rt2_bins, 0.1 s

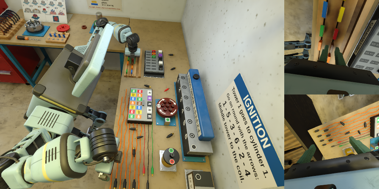R 440 -373 268, 0 0 -100, 0 100 0, 110. L 360 422 50, 0 0 -100, 99 15 0, 22. Base. Camera 543 -495 912, -5 58 -81, 98 17 6

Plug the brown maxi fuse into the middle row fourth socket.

0 128 128 128 128 128 128 0 128 128 127 128 128 128 205 128 128 128
